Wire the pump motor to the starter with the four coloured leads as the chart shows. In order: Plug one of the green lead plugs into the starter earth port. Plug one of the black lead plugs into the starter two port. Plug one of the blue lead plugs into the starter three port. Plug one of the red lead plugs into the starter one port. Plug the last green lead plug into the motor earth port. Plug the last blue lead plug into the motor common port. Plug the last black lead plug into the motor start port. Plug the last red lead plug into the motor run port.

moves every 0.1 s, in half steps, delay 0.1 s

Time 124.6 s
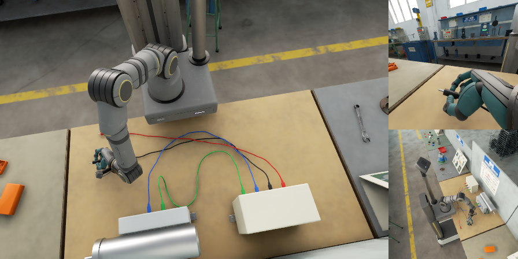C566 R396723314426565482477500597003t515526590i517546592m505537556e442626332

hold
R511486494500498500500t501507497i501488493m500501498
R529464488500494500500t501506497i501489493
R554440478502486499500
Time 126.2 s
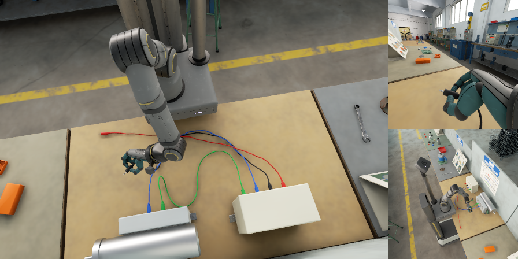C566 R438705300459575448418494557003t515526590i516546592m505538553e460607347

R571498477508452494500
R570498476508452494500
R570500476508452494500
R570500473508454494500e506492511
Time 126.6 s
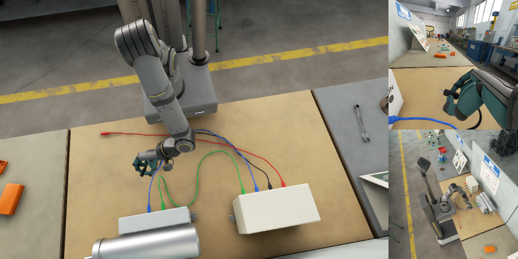C566 R449705296474578442407495535003t515526590i516546592m505538553e463605350

R572502472508452494500
R571506470509452493500
R571508467508452494500
R567516462508456494500
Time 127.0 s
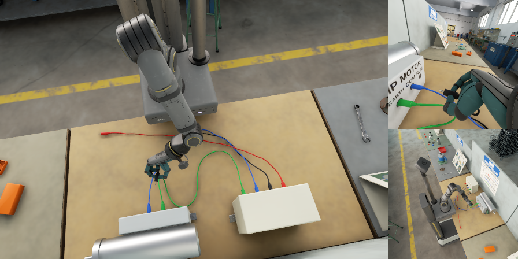C566 R462706292493581442400497508003t515526590i516546592m505538553e464604351

R561526455506462495500
R544538450505472496500
R528548448503484498500t501507496i502488492
R516548452t502510495i503486490
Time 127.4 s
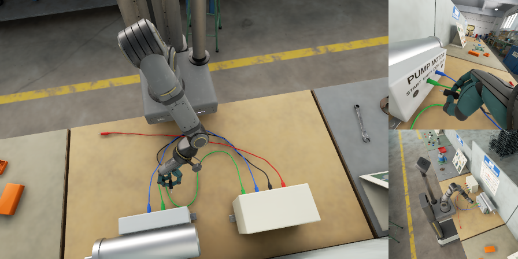C566 R472710285506583445401499488003t515526590i516546592m505538553e465608344

R508540458t502512494i503485489
R503528472t502514492i504483486
R502514483t501511495i503486490m500500499
Rt500506497i502490493
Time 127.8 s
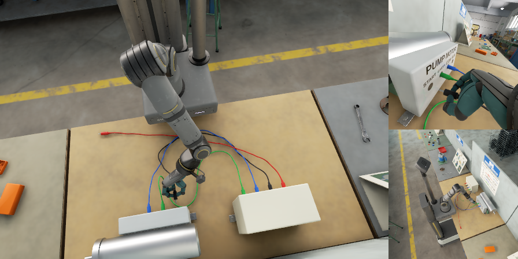C566 R474717278507583445401500486003t515526590i516546592m505538553e465614338

Rt501506497
hold
Ri501489493
hold
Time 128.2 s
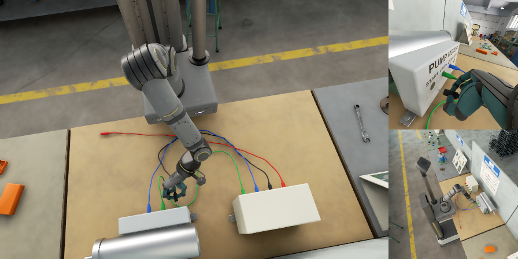C566 R474717278507583445401500486003t515526590i517546592m505538552e465614338

hold
R499500496490502497500
R501500489480502498500
R502502483475502497500
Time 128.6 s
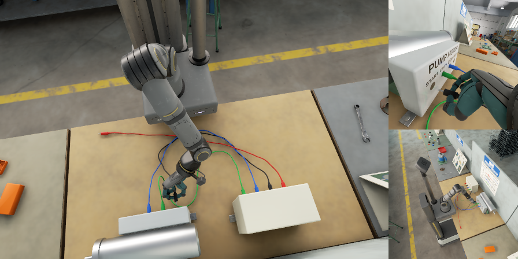C566 R474717278508582443401500487003t515526590i517546592m505538552e465614337

R502502480478502497500
R502500483
R500500484493502498500
R502498486497502500500
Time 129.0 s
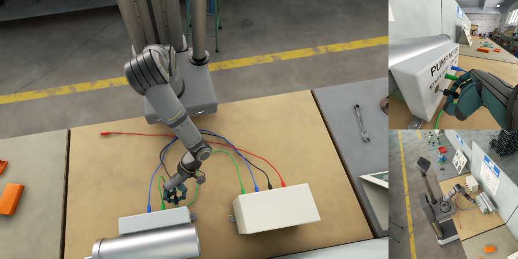C566 R474717274508575434401500488003t515526590i517546592m505538552e466616335

R503500485
R504500486500504500500
R506500485500506500500t501507497i501488492
R508500484500506500500t502510496i502486490
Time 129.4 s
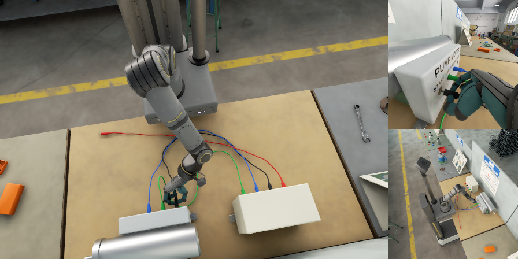C566 R475717273507574434401500489003t515526590i517546592m505538552e467617334

R508500481500506500500t503512494i503484487
R506500482t503514493i504482486
R505500478500504500500t504516492i505481485
R507500474t504518490i505480483
